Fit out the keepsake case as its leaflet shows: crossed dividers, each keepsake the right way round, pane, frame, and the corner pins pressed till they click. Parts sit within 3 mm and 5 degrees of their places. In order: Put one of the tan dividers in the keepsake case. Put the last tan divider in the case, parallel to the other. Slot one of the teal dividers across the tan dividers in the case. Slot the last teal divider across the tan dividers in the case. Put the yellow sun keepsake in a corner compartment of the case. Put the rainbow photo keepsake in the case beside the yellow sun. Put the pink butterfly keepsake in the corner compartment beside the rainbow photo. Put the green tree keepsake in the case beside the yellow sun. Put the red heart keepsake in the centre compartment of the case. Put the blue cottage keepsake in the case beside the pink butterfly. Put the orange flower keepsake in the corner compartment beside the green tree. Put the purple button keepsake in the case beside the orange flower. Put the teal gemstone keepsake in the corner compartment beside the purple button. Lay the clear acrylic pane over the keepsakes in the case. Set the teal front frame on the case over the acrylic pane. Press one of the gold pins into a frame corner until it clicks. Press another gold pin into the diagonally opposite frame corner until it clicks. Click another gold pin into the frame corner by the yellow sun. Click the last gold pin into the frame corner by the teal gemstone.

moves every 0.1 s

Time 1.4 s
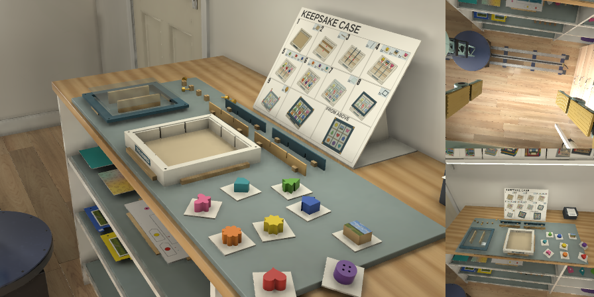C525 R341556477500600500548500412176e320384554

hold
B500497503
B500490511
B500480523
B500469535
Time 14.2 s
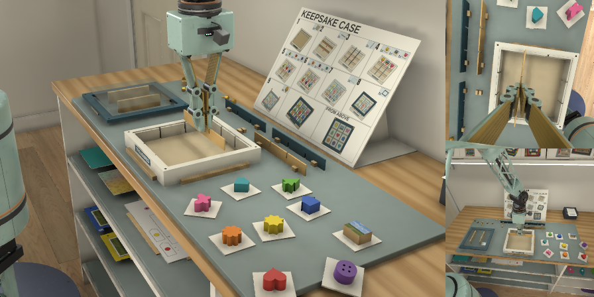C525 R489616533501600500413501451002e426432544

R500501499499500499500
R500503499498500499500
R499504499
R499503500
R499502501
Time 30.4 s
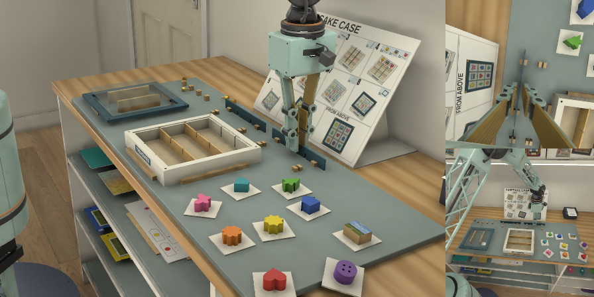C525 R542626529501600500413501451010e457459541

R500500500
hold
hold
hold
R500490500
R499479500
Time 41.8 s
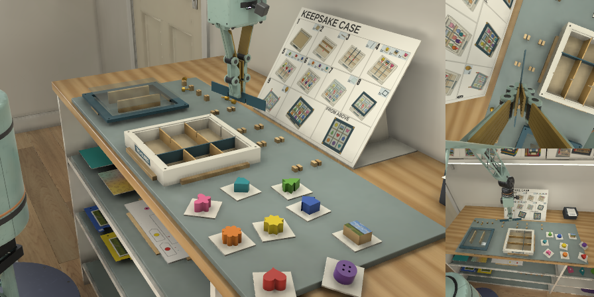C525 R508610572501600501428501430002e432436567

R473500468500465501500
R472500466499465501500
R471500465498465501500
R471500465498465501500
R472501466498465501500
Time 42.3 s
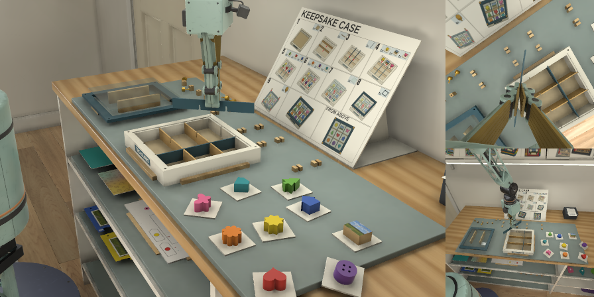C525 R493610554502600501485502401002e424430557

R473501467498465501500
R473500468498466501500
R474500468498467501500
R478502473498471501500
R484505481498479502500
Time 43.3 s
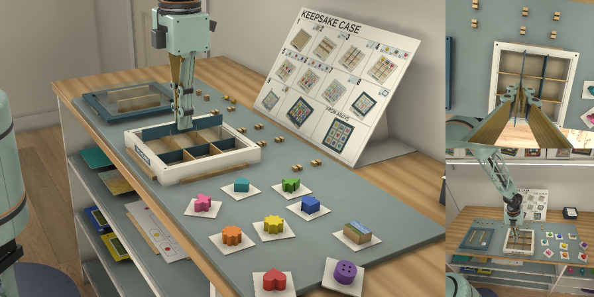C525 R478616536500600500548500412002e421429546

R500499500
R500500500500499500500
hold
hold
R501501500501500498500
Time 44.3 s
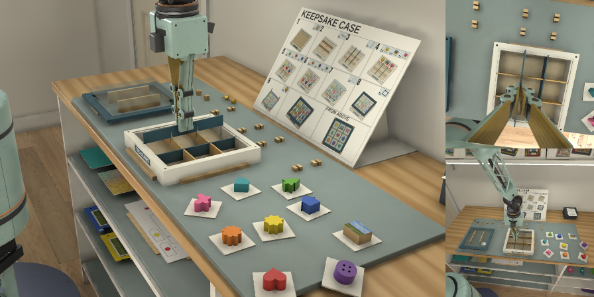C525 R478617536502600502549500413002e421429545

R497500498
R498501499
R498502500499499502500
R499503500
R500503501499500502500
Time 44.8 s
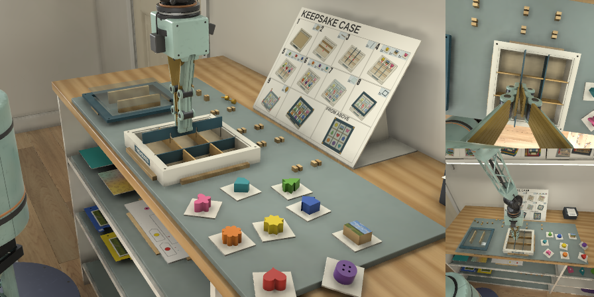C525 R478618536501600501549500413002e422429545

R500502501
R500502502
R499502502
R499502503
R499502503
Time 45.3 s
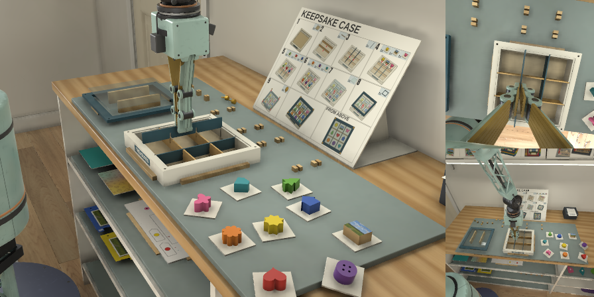C525 R478618536500600500549500413002e422430545

hold
hold
R500502500
R500503499
hold
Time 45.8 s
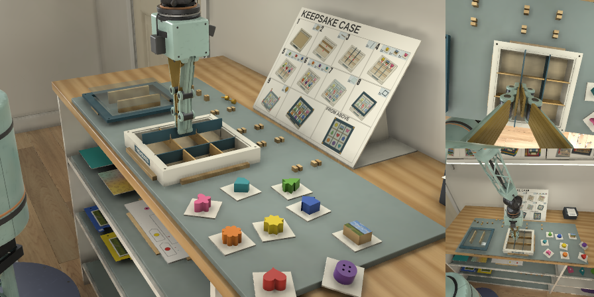C525 R478619536500600501549500413002e423430545

hold
R500500500
hold
R501501500
R500506500
R500511500
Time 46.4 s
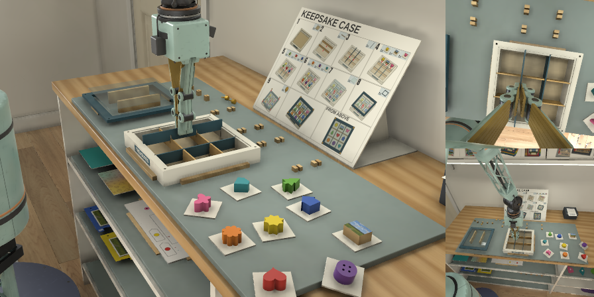C525 R478620536500600500549500413002e424431545

R500514500
R500512500
R500508500
hold
hold
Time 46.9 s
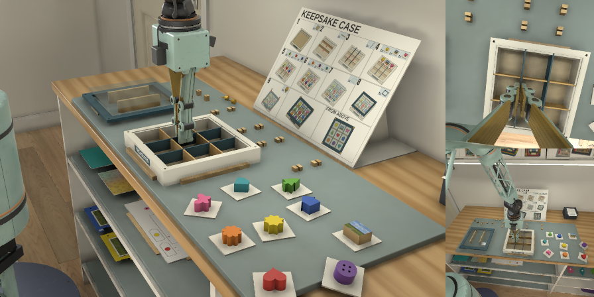C525 R478624536500600500549500413002e428433544

R500500500
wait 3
R500500500500500500510
R500500500500500500508
hold
hold
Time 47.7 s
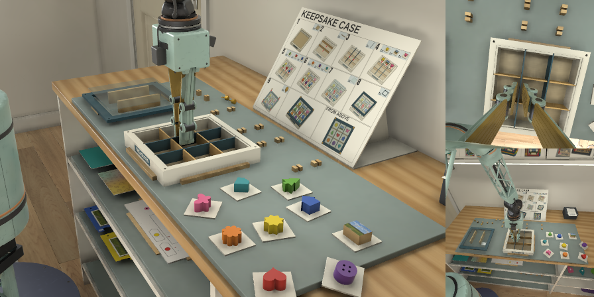C525 R478624536500600500549500413014e428433544

R500499500500500500516
R500489500
R500476500
R502470495
R505474489500500501512
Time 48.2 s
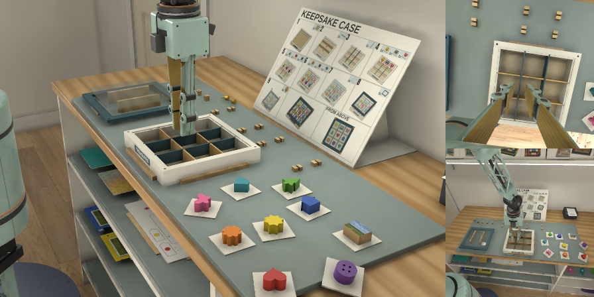C525 R478618536501600500549500413030e421429545

R512485476498502504500
R518493464496504508500
R524500454495504510500
R525501449494504510500
R526501447494505510500
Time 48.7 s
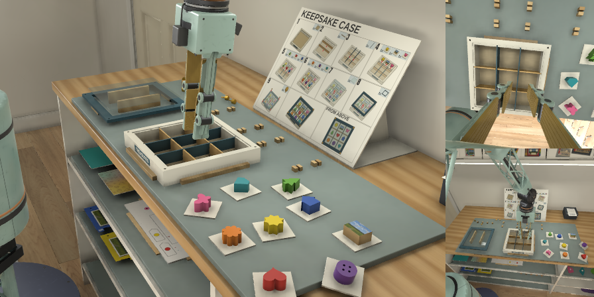C525 R487612517488599496544502410041e428434537

R526501446493505510500
R526501446493504510500
R526502447493504509500
R526502447494504510500
R526502447494504510500
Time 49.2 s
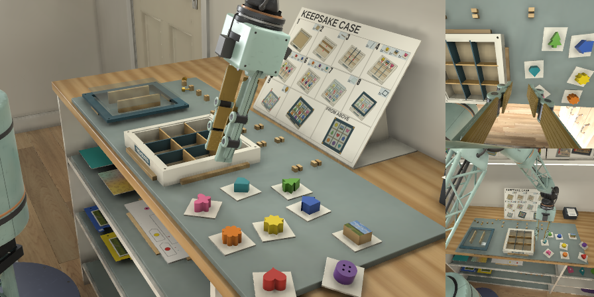C525 R501611489470595491536503407041e445451524

R526502447494504510500
R525502447493504510500
R526502447494504510500
R526503448494503510500
R522503454495503509500
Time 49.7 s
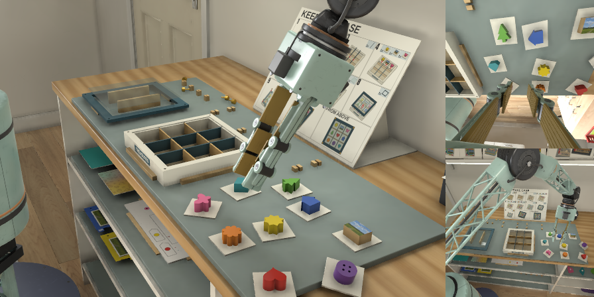C525 R514611462452587488528503404041e462475509

R517505464495502508500
R511509476496501505500
R506515486
R502511494497499501500
R501506498
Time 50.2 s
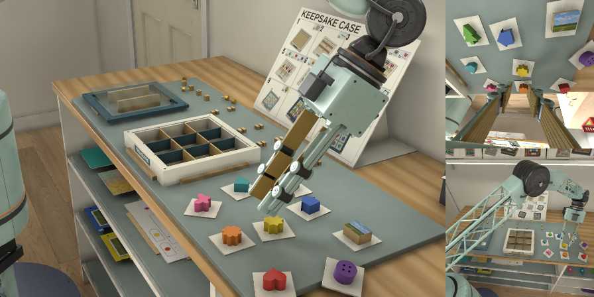C525 R520616450445582487525501403041e470492503

hold
hold
R501509500500500499493
R501517500
R500520499
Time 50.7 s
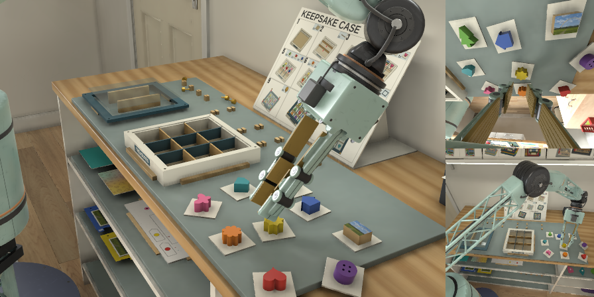C525 R520619450445582486525500403034e471493503

R500516500
R500508500
hold
hold
R500500500500499500481
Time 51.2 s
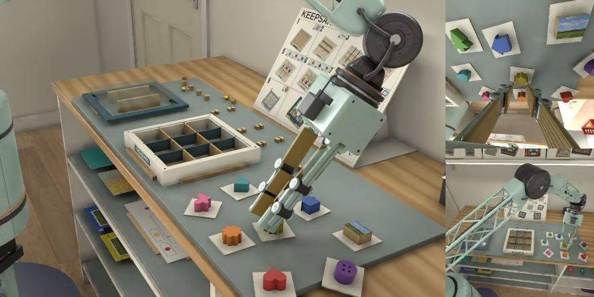C525 R520623450445582486525500403034e472495502

hold
hold
hold
hold
hold
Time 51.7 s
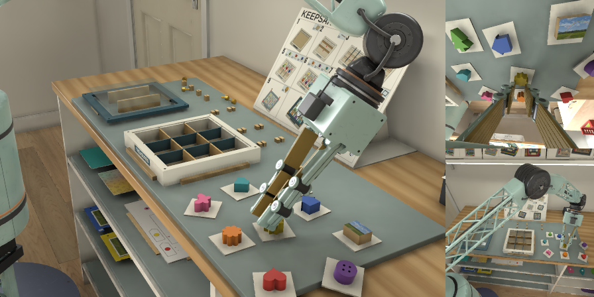C525 R520623450445582486526501403024e472495502

R500492500
R500478500
R499468503
R498467508500501500500
R494476519500500501500
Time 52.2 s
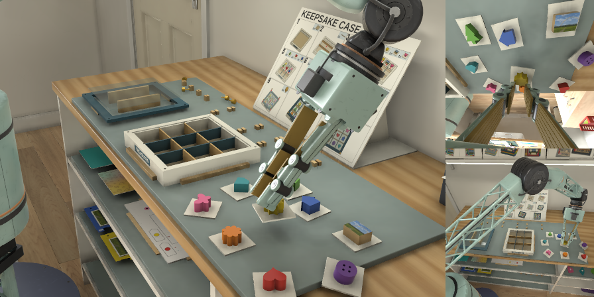C525 R520612452446583485526500403024e469488505

R489487533500498501500
R485496544500496501500
R483499551500496501500
R482499553501497501500
R482499554501497500500
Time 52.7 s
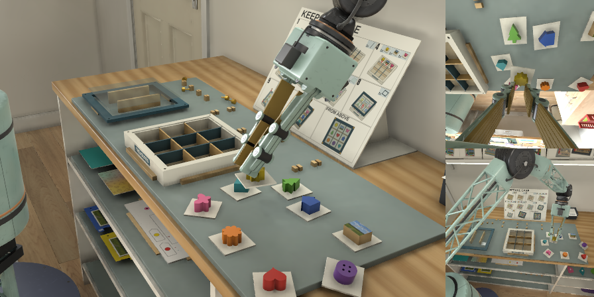C525 R512609474446582480532499405024e464473520

R482499554502497500500
R482500555502497500500
R482500555502498501500
R482500555502498501500
R482500554502497501500
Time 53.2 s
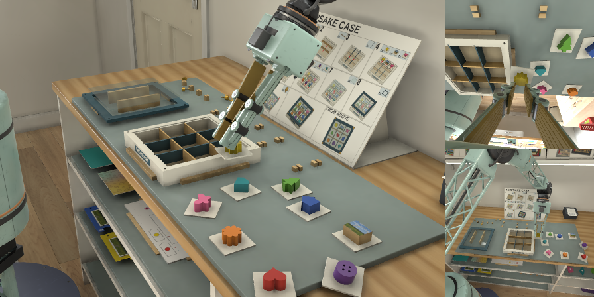C525 R502609502448582477539498408024e459461538

R482500554502497501500
R482500554502498501500
R482500554502498501500
R482500554502497500500
R482500554501497500500
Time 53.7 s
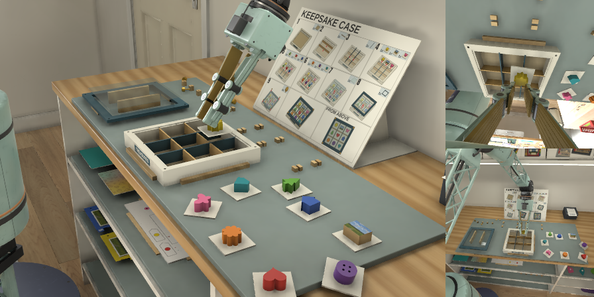C525 R493609531450582473545498411024e454454556

R484501549501498501500
R487502541502498501500
R491506529
R495511517
R498512508
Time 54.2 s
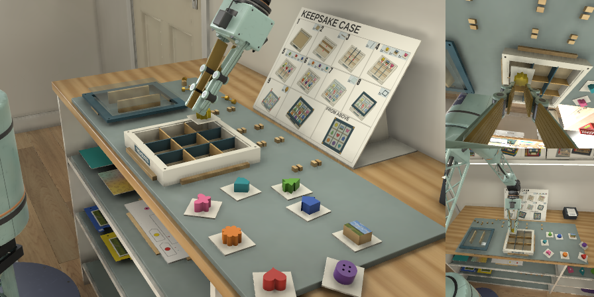C525 R486611549451582471549499413024e451452568

R499507502
hold
hold
hold
R500505500
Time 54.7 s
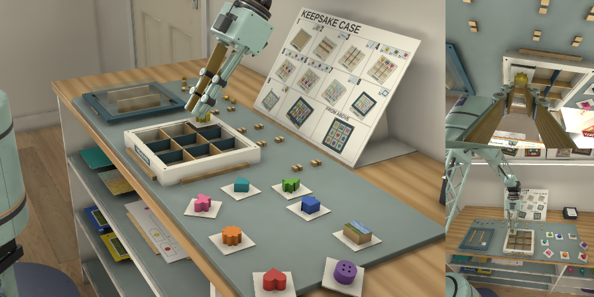C525 R486613550450582473548500412024e452453567

R500510500
R500515499500499500500
R500515500
R500515500
R500514500
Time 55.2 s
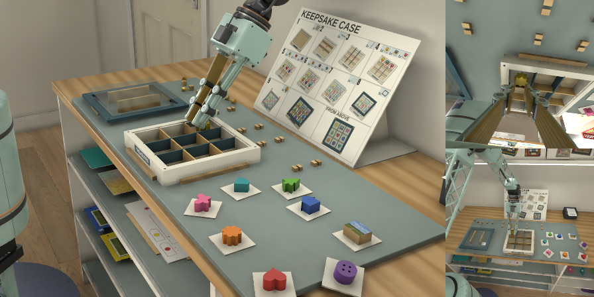C525 R486620550450582472549500413024e456457568

R500508500
R500502500500500499510
R500500500500500499506
hold
R500500500
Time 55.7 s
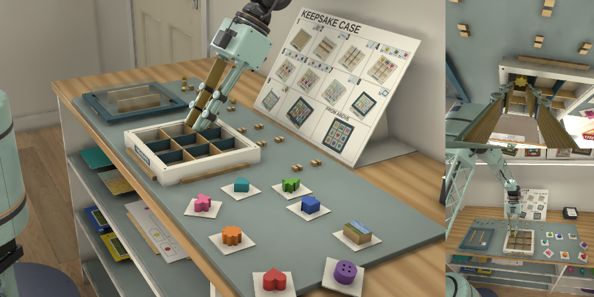C525 R486622550451582472549500413031e457458568

R500499500
R500490500
R500480499
R502473497
R505474493500499500500
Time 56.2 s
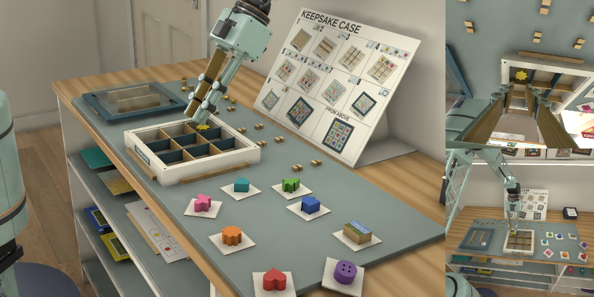C525 R486615549451583472549499413031e453453567

R511482485501494499500
R516491475502488497513
R524499464503483496500
R529500456504481494500
R533502452505480494500
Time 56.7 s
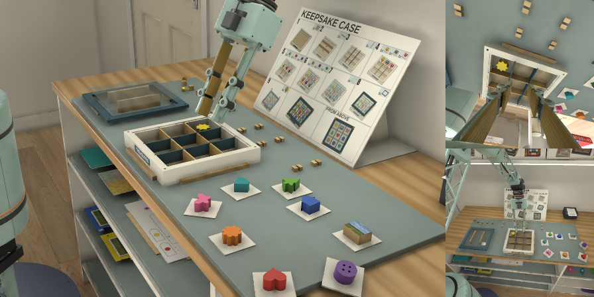C525 R496610535463587468567501426044e449449561

R533501451505479493500
R534502452505478493500
R532501452505478493500
R533502452506478494500
R533502452506479494500
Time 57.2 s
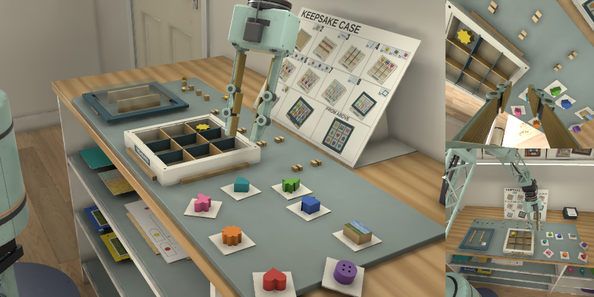C525 R513611509482593469589502455044e447448546

R534502452506479494500
R533502452506479495500
R533502451507479496500
R533502451507479496500
R533501451507479497500
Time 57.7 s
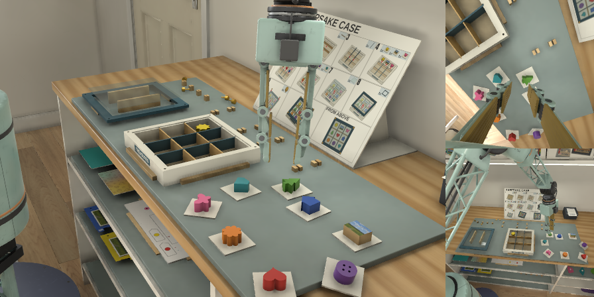C525 R529612487495597477599502487044e448452527

R533502451507479497500
R533503452507479498500
R532502451507479499500
R533503452507480499500
R532503453507480500500
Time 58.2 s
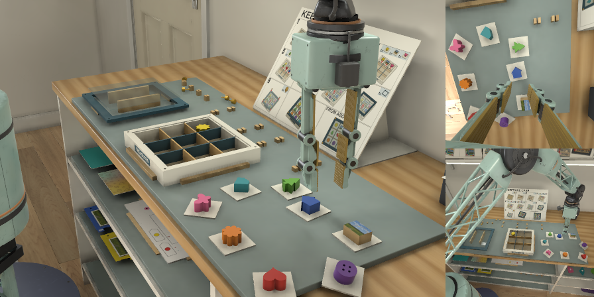C525 R547612459501600493596501529044e454467507

R527504460506482500500
R521506469505485500500
R514511481503491499500
R509514490
R504511497
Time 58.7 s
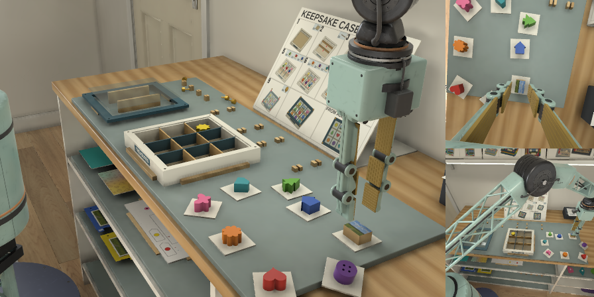C525 R557616445499600502587500549044e462485494

hold
hold
hold
R500509499499500500493
R500517499
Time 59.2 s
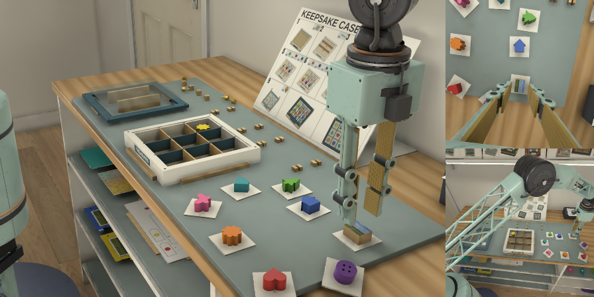C525 R557618445500600500587500549044e462485494

R501520500
R501514500
R500507500
hold
hold
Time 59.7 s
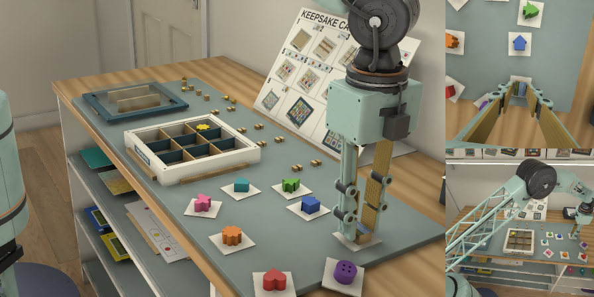C525 R557624445500600500587500549037e463488494

hold
hold
R500500500500500499481
hold
R500500500
hold
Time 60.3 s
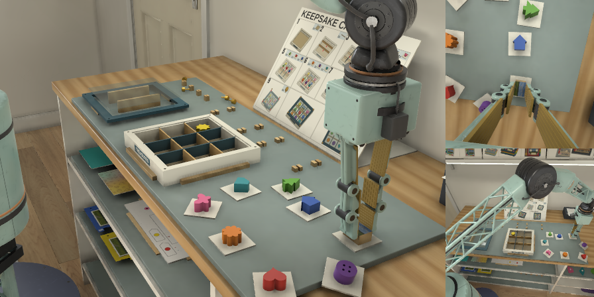C525 R557624445501600500587499549027e463487494

R500493500
R500480500
R499469502
R496467506
R490475515500500501500
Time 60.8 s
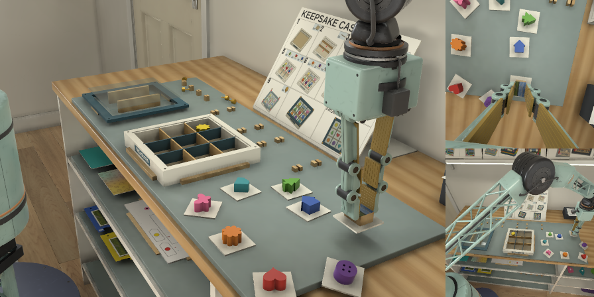C525 R557614446502600500587499549027e460481496

R483485525
R477494535
R473499542
R470499545
R469499546
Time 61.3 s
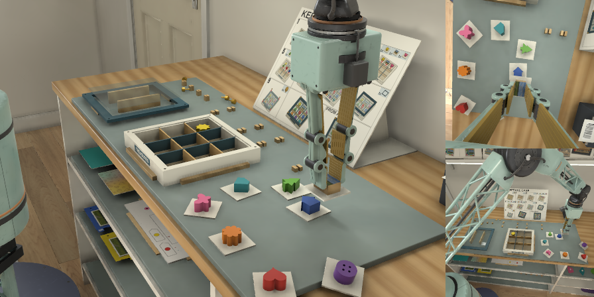C525 R545610464502600499587499549027e451464507

R470499546
R470500545
R470500545
R470500545
R470500545
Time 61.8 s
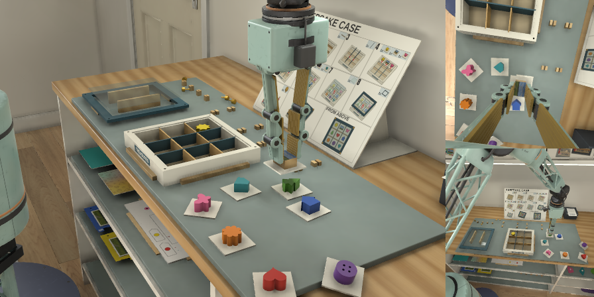C525 R530610486502600499587499549027e442449521

R470500545
R470500545
R470500545
R471500545
R470500545
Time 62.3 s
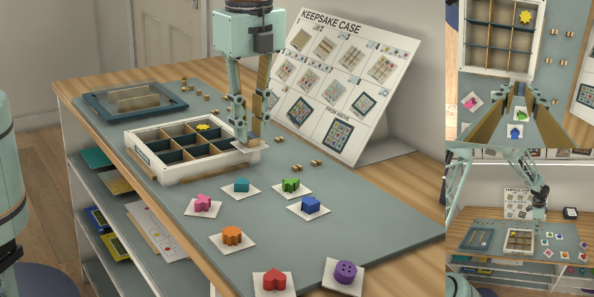C525 R514610510502600499587499549027e433439534

R470500544
R471500544
R474500540
R479502533
R485506523
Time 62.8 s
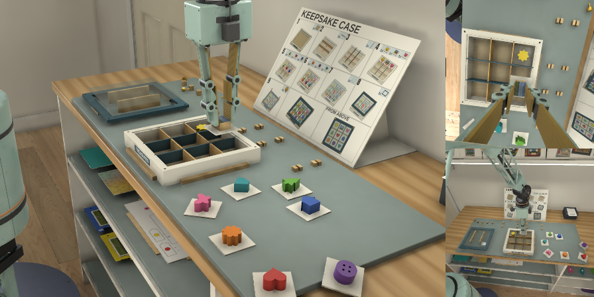C525 R498611533502600498587499549027e426432546

R492511513
R497511505
hold
hold
hold
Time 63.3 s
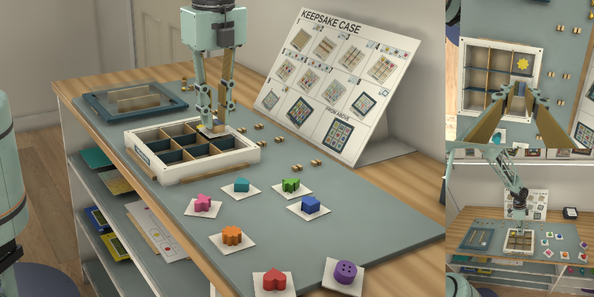C525 R496614537501600500587499549027e428433546

hold
R500505500
R500511501
R501515501
R500515500
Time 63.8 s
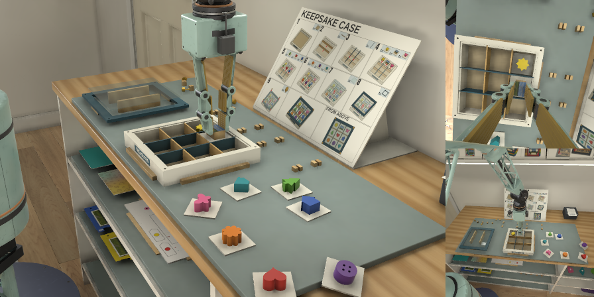C525 R496619537500600500587500549027e431435546

R500515500
R500514500
R499508500
R499502500500500500510
R500501500500500500506
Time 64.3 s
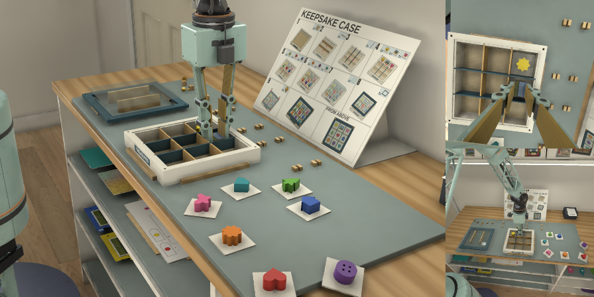C525 R496623537500600500587500549027e434438546

hold
hold
R500499500
R501491500
R501482500
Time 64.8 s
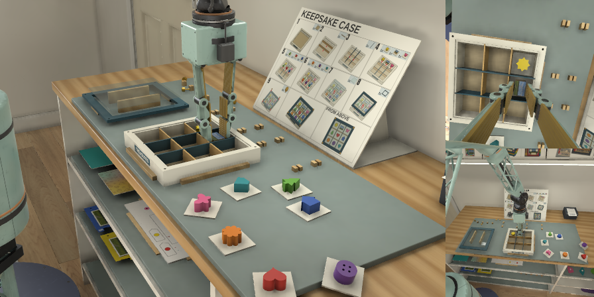C525 R496621537501600500587499549033e433437546

R500475498
R499474494
R499481488500503501500
R498489480500507501509
R498498467500511501500
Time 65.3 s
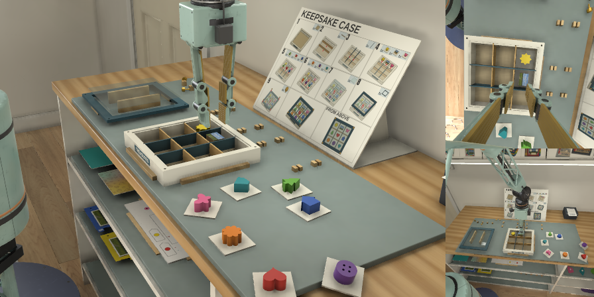C525 R495611531500600500590500543034e426432544

R497500454500514500500
R497502447500516500500
R496502446500517500500
R496503446499517500500
R496503445498517500500
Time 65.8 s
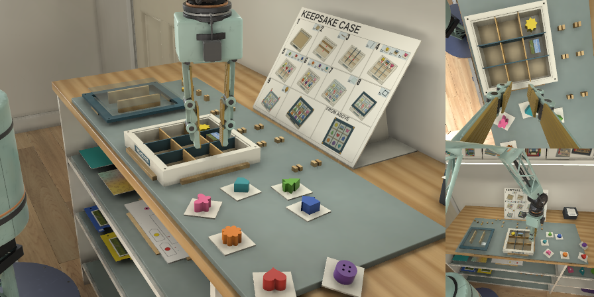C525 R494612503501600502599499514042e425434528

R495502445498517501500
R496501445498516501500
R496502447498516500500
R496503449498516500500
R497504459498513500500
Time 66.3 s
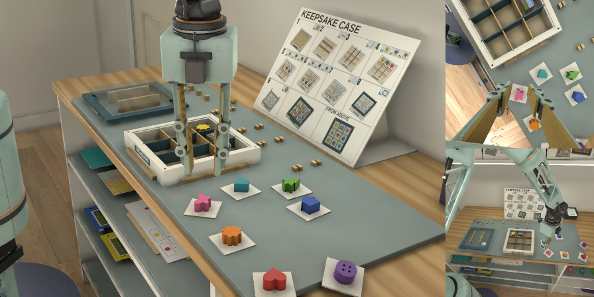C525 R491613475501600502599500485042e424438512

R499506471498510500500
R499509484
R499512491497502500500
R500509497
hold
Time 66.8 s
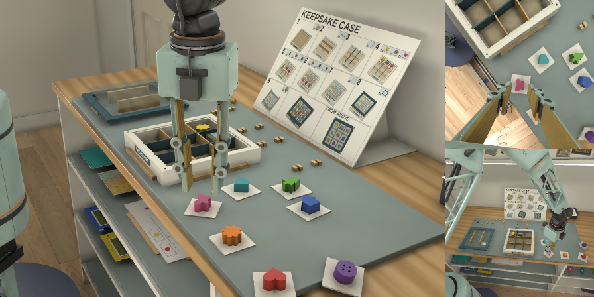C525 R491617469501600500598500478042e426442507

hold
R500500500
R500502500500500500493
R500509500
R501516501500499500500
